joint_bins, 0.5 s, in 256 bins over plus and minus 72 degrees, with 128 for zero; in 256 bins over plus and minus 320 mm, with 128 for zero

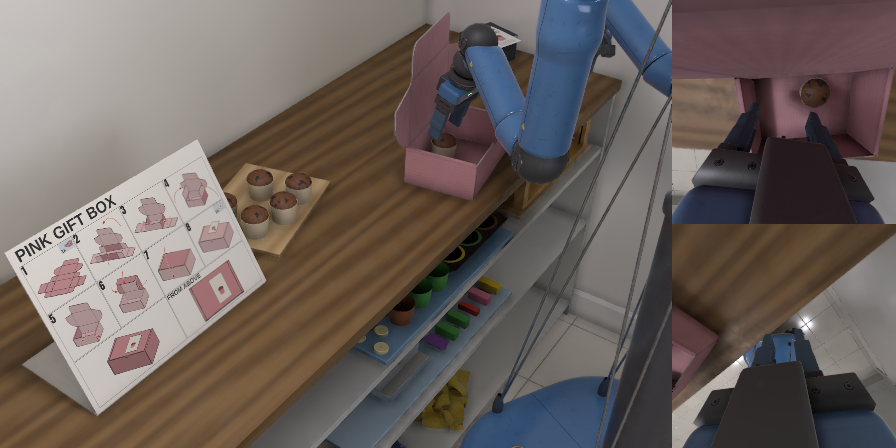R joints -1 6 108 0 -105 3, 497 -207 143, 16 0 -99, -4 -100 0, 30. L joints -11 -2 114 -9 -99 32, 461 174 127, 25 11 -96, 39 -92 0, 68. Torso joints 798. Base. Camera -952 1143 1105, 72 -36 -59, -44 -90 0

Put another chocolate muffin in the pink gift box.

128 128 128 128 128 128 81 175 109 147 145 127 54 183 128 128 128 128
